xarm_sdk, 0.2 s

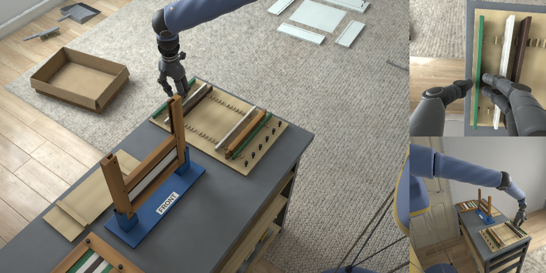R 976 -249 41, -1 0 -100, -99 13 1, 17, tips 0 -21 177, 15 19 178, -15 19 178. Base. Camera 262 712 1189, 34 -55 -76, -87 -49 -2
arm.set_servo_cartesian([975.6, -248.9, 41.5, 179.6, 0.1, -97.5])
arm.set_gripper_position(97)
arm.move_thumb(0.0, -21.0, 176.6)
arm.move_index(15.2, 18.9, 178.1)
arm.move_middle(-15.2, 19.0, 177.8)
base.move(0.0, 0.0, 0.0)

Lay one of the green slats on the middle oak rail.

arm.set_servo_cartesian([975.7, -250.1, 35.1, 179.8, 0.1, -97.5])
arm.set_gripper_position(49)
arm.move_thumb(0.0, -16.0, 176.6)
arm.move_index(15.2, 13.9, 178.1)
arm.move_middle(-15.2, 15.0, 177.8)
